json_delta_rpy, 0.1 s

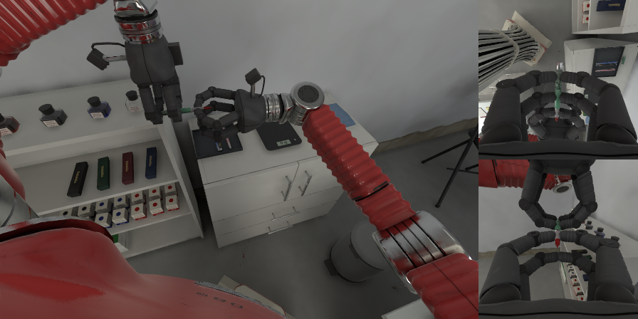R 351 284 1204, -59 81 -2, 80 59 6, 3, tips 18 -10 130, 18 9 131, -18 6 129, -18 -6 129. L 321 321 1213, 1 -1 -100, 79 61 0, 3, tips 19 10 130, 18 -9 130, -18 -10 130, -18 10 130. Camera 83 36 1489, 56 30 -77, 47 -88 0

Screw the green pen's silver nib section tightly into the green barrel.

{"right": {"position": {"x": -2.3, "y": -1.9, "z": 1.4}, "rotation": {"roll": -6.8, "pitch": 8.7, "yaw": -0.2}, "grip": 0.00}, "left": {"grip": 0.00}}
